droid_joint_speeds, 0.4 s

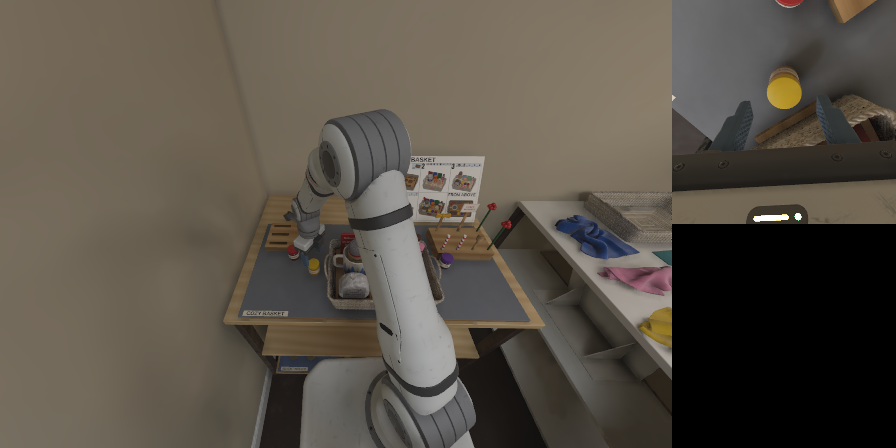R joints -26 31 113 0 37 -31, 497 216 111, 0 0 -100, 84 -54 0, 65. Torso joints 553. Base. Camera 6 148 748, 71 -2 -70, -3 -100 0

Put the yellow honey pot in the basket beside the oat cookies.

[-0.01, 0.06, -0.01, -0.01, -0.04, 0.02, 0.41, 0.000, 0.000, 0.000, 0.000]
